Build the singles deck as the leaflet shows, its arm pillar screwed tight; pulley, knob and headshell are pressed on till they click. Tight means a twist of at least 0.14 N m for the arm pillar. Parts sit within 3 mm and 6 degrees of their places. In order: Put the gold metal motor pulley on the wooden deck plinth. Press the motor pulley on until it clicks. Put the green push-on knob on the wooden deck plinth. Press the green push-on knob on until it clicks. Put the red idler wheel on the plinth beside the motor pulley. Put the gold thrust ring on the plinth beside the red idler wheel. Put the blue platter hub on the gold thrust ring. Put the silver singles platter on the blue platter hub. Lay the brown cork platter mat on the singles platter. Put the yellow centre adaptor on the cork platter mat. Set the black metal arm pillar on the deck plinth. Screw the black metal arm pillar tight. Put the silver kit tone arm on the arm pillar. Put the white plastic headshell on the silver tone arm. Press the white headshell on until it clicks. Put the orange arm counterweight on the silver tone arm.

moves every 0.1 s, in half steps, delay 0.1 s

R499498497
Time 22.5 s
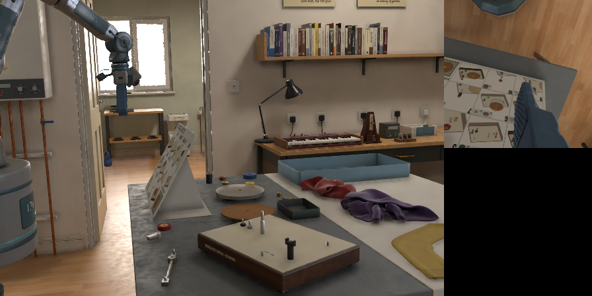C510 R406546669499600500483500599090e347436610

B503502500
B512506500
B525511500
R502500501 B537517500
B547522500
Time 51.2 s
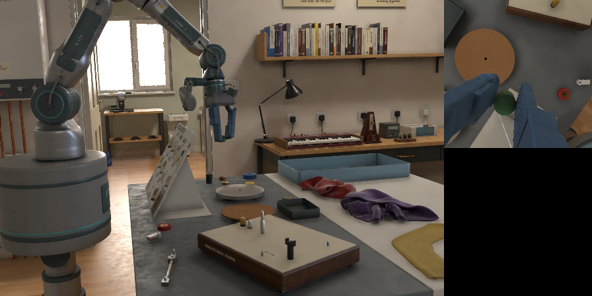C510 R494563600506598479414495450023e415440615

R511514371496496498500
R512516372496496498500
R514520373498496499500
R514520373498494499500
R514522373497494501500
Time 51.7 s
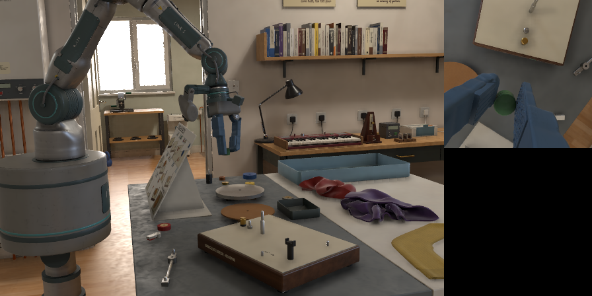C510 R497567567507598479416495446023e420443600

R514522373
R518526375498496499500
R519530377496494498500
R521534378496494498500
R522538379498496499500
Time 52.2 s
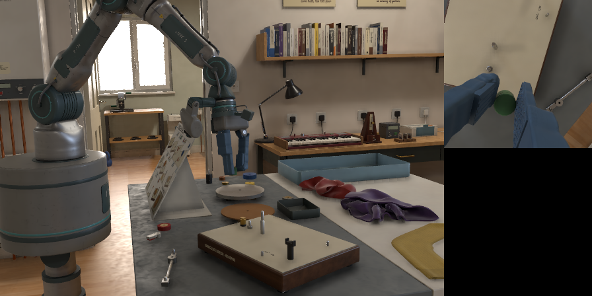C510 R501574534508597479419494442023e427453583

R525544383498496499500
R527552388496496498500
R528562400496496498500
R528570413498496499500
R522574437498496499500
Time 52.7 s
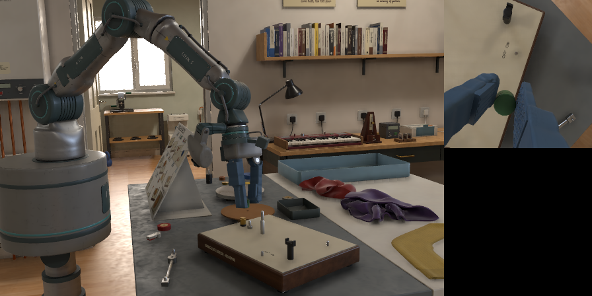C510 R508588505508598479421494438023e435471566

R517572462
R511562483
R504548496
R502526501499500497500
R499508502
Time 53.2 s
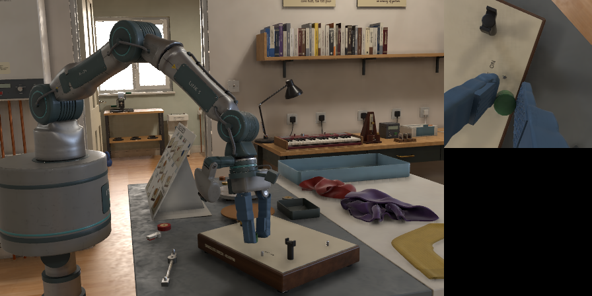C510 R511604497509597479422493438023e441487558

hold
hold
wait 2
R498498504
R497496505
R497496505
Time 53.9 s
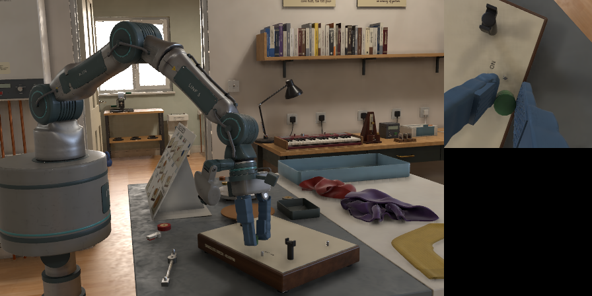C510 R511605497509597479422494437023e441488558

hold
hold
R512502490
R523504480498500499500
R523506480
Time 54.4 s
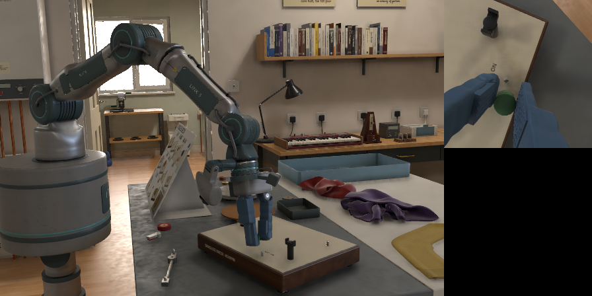C510 R513605496509597479422494437023e442489557

R515504487
R504504496
R500502500
R497502501
hold
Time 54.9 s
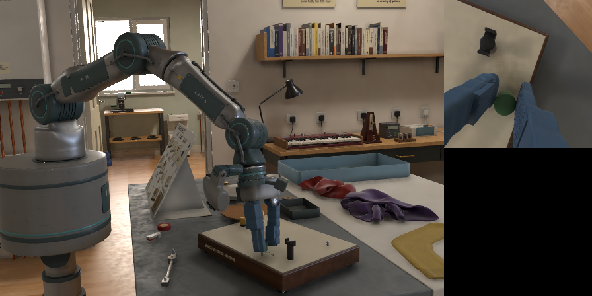C510 R516607493510597478422494437023e444495556

R497502501
hold
R496502503
R496500503
hold
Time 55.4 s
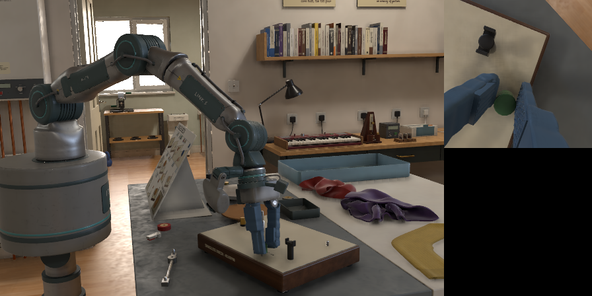C510 R516608493510597478422494438023e444496556

R497498501
hold
hold
R499498502
R498500504
R498504504
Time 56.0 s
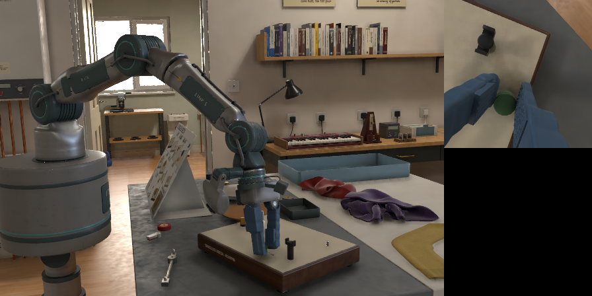C510 R516609493510597478422494437023e444496556

R497504501500500500510
R497502501500500500508
hold
hold
hold
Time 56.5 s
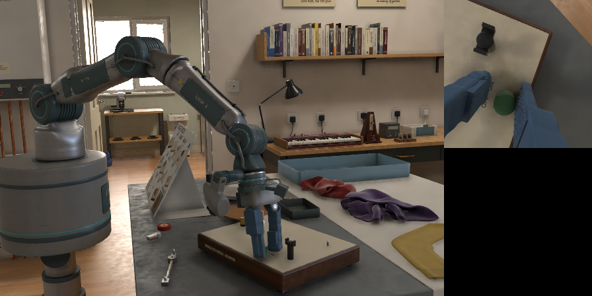C510 R516610493510597478422494438031e444497556

R496494500
R494492499
R494478499
R497464501
R500464504
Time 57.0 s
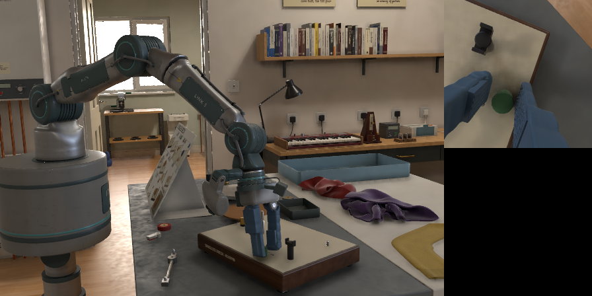C510 R515609493510597478422494437031e444496556

R503476508503498499500
R508490511504498496500
R512496513505498494500
R513502513505498494500
R513502513504498496500
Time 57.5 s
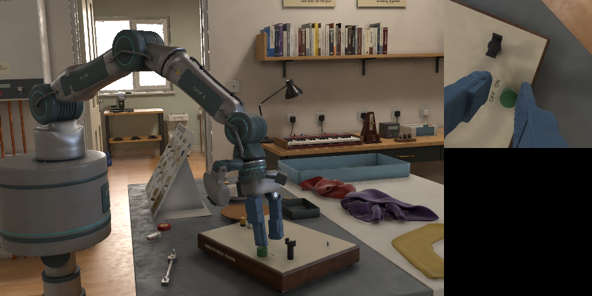C510 R517604494512597481423497437031e443493556

R506504510
R500504504
R497506501
R497506501
hold
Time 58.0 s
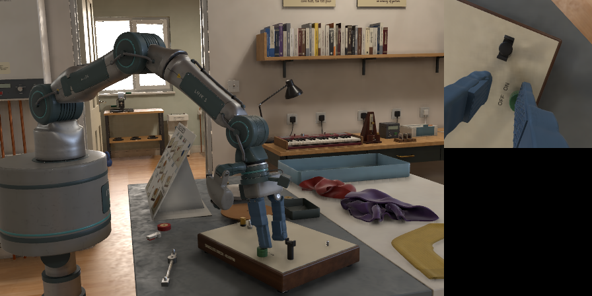C510 R520606496514597483423500436031e444495556

hold
R497508501
R497514501
R498518499
R498522499
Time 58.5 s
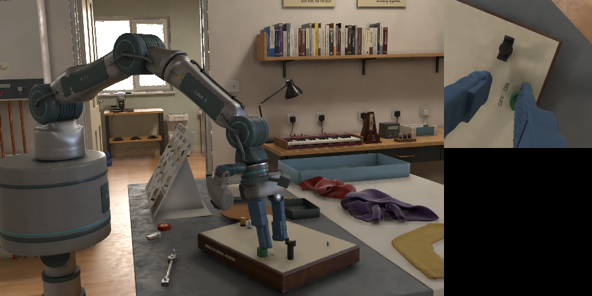C510 R520606496514597483423500436031e444496556

hold
hold
R498512499
R497502501
hold
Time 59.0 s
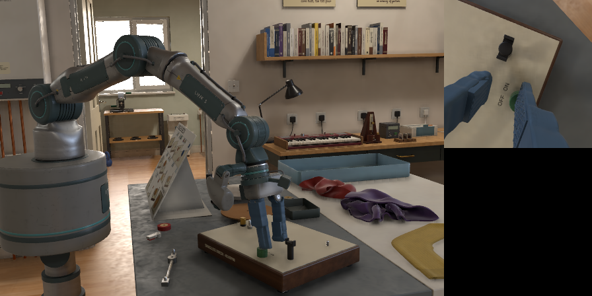C510 R519606496514598483423500436031e444497556

hold
R497496501
R496486503
R488460510500502500500
R477434520502504501500
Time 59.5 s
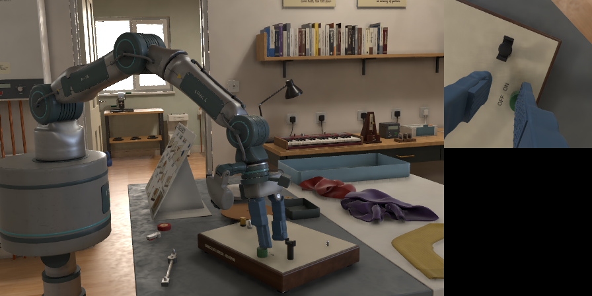C510 R519605496514598483423500436031e444495556

R457422537503506504500
R437426554504508506500
R423434564504510506500
R415444572505510507521
R411456576506510510500
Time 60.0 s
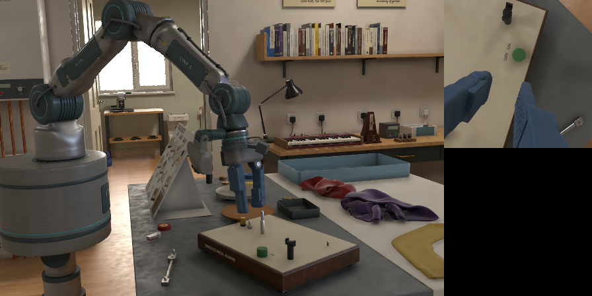C510 R505588508510598484419499441031e436473563

R410464578506510510500
R406470581506510510500
R403476581507510508500
R403482581507510508500
R406486581507510508500
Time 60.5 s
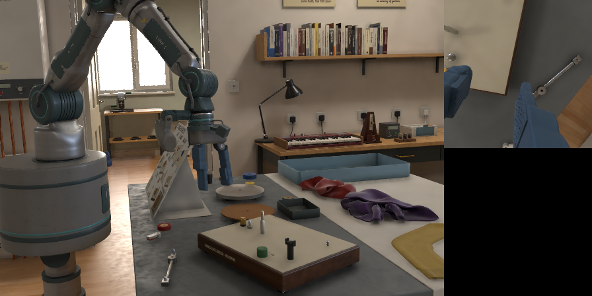C510 R482580528503599488414496449052e423453575

R406492581509508509500
R406500581509508509500
R410508578507508508500
R417514572505508507500
R429524561505508507500
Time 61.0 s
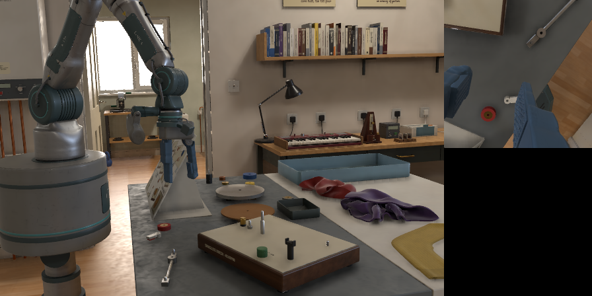C510 R459580548496600494411494455052e411442584

R445534547504506504500
R465538530504504504500
R480534517
R492520507
hold
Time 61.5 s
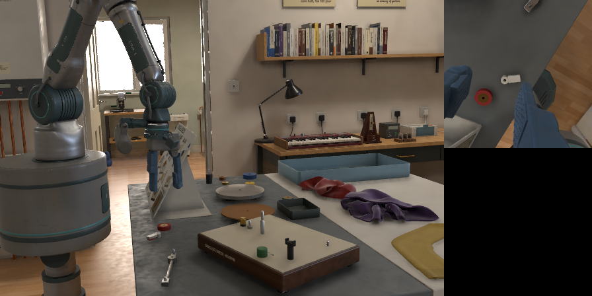C510 R449588557493600497409492459052e412442585

hold
hold
B500505500
B499517500
B498532500
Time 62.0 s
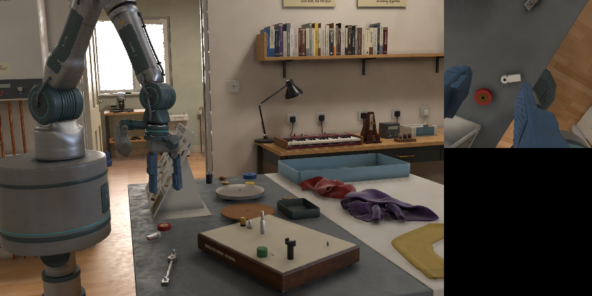C510 R449589558493600497409492458052e412443585

B498544500
B498546500
B498539500
B498524500
hold
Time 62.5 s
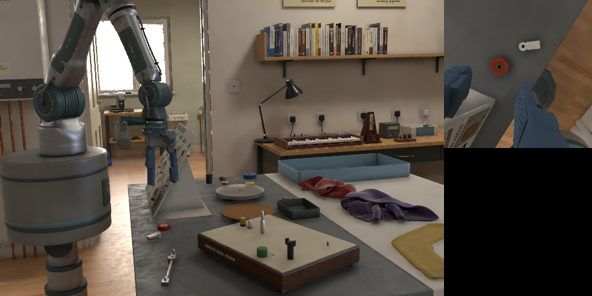C510 R444588579493600496409492458052e408442604

hold
hold
hold
hold
hold
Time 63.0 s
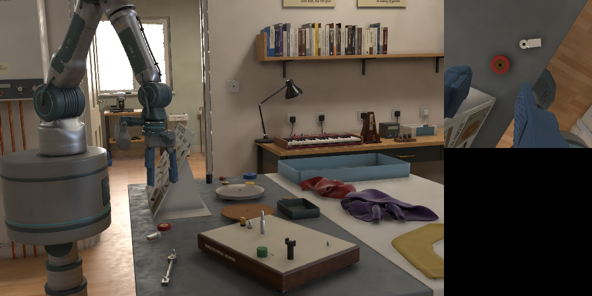C510 R444589579493600497409492459052e407443606

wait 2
R497506501e503510499
R497520501e503524499
R497538501e504540497
R499548502e506548496
R498550504e508550497
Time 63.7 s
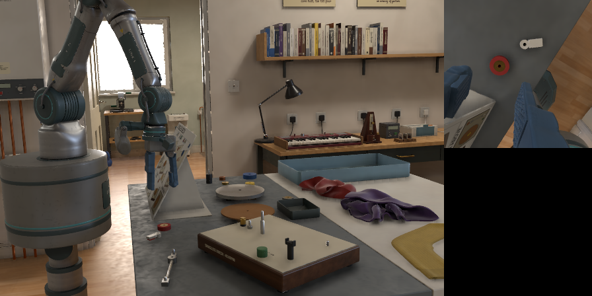C510 R444593579493600497409492458052e408447606

R498544504e503546499
R496542503e500544500
R497542501e503546499
R497540501e503544499
R497538501e501542498
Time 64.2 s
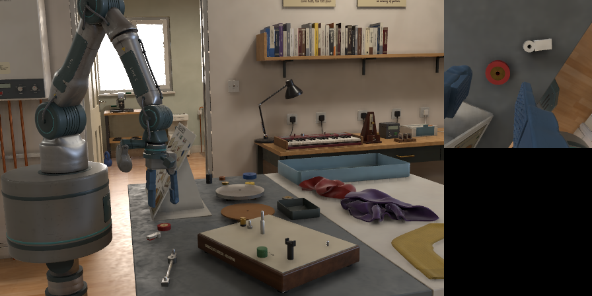C510 R444606579493600497409492458052e408459606

R497534501e497540501
R497524501e493534505
hold
R499498502
hold
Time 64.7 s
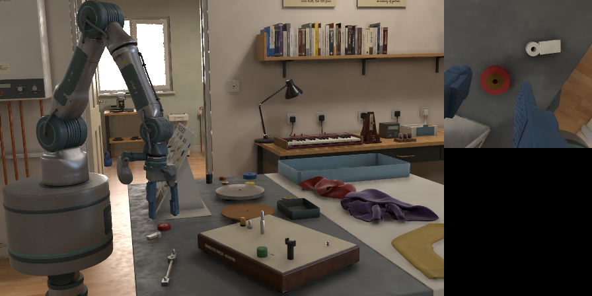C510 R444614579492600497409492458052e407468606

hold
hold
R500510504
R503522508
R504528509
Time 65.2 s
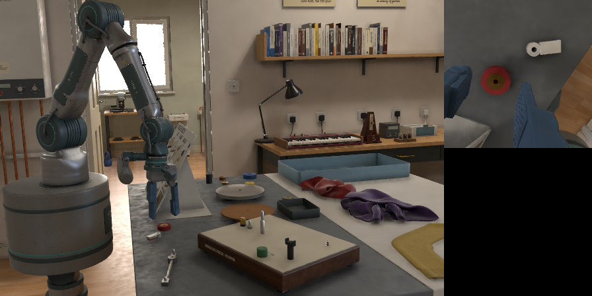C510 R444614579493600497409492459052e408468606

R503526508
R501522507
R498520504
R497516501
R496512500
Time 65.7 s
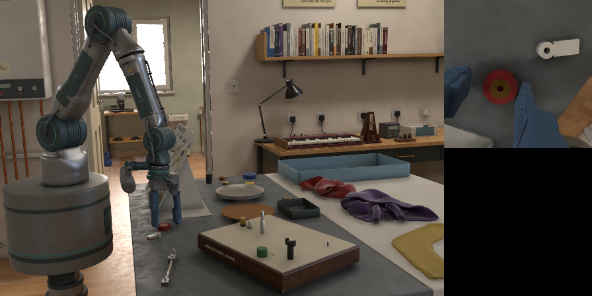C510 R445621581492600497409492459052e413472604

R495508502
R497506501
hold
hold
hold
R500500500498500499490
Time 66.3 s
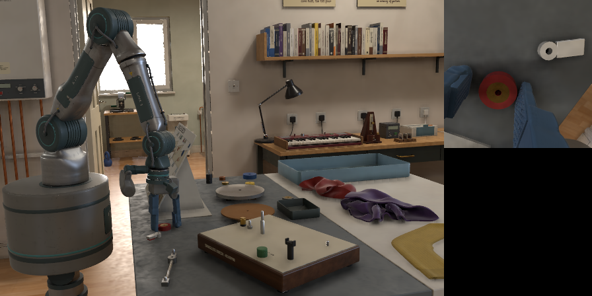C510 R445624581492600497409492458052e415473603

R500500500498500499490
R500500500498500499490
R497500501500500500489
hold
hold
